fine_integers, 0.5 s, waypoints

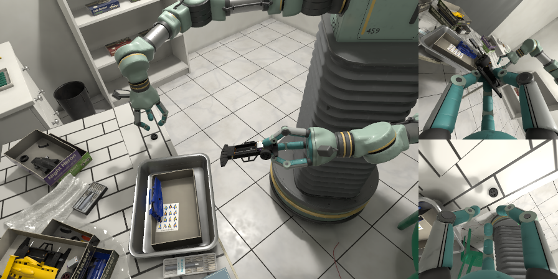R 343 -722 846, 0 0 -100, -89 45 0, 36, tips 0 -26 146, 22 13 147, -23 13 146. L 517 -338 955, 4 -99 -16, -22 -16 96, 6, tips 0 18 146, 5 -5 142, -6 -5 142. Camera 948 -372 1468, -65 -17 -74, -16 98 -8
34337,-72203,84620,16483,-26736,15,3558,0,-2563,14649,2220,1293,14656,-2250,1315,14647,51710,-33817,95457,17245,-1633,2008,608,0,1801,14630,460,-526,14215,-635,-505,14151

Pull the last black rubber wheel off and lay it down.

38973,-62111,92172,18460,-25720,-386,3574,0,-2515,14646,2215,1307,14654,-2193,1263,14646,51686,-33814,95469,14816,-10686,9691,0,0,-13,13778,-543,775,13212,375,694,13198
